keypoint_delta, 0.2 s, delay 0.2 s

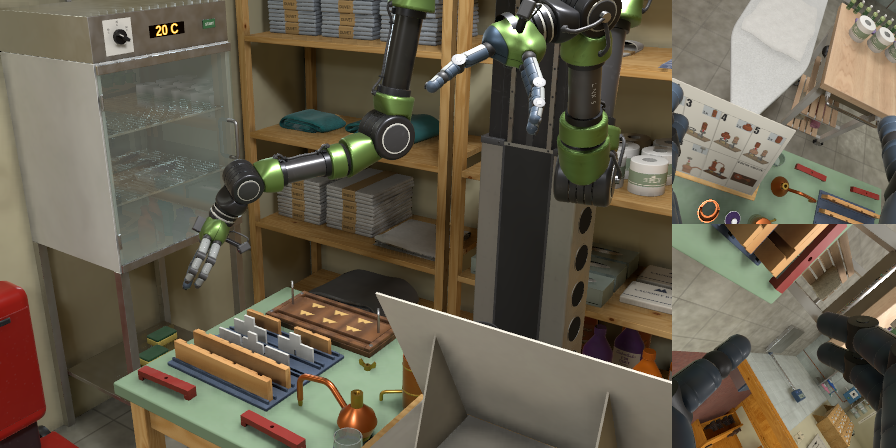R -316 690 1478, -37 68 -63, 40 -50 -77, 45, tips 0 -32 145, 12 30 147, -12 30 147. L 200 230 1060, -47 59 -66, -88 -28 38, 126, tips 0 75 145, 12 -74 147, -12 -74 147. Base. Camera 1626, -1 36 93, 100 2 0

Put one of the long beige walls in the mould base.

R526501429528525525590575564t500500500i500500500m500500500 L500500500i500500500m500500500 B500500500
